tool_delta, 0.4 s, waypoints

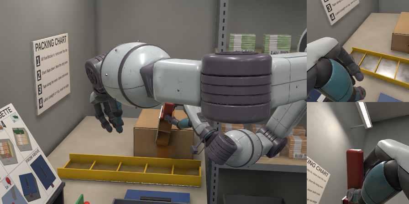R 68 404 1395, -68 17 71, 0 -97 23, 15, tips 29 38 152, 28 79 156, 6 68 153. L -113 376 1143, 28 94 20, 60 -1 -80, 14, tips 21 -41 153, 30 -75 154, 6 -75 154. Base. Camera 660, 0 25 97, 100 -1 0

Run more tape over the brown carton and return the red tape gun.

R480544525528499532486t485524491i501478492m501495498 L501500500500500500501t500500500i500500500m500500500 B500500500
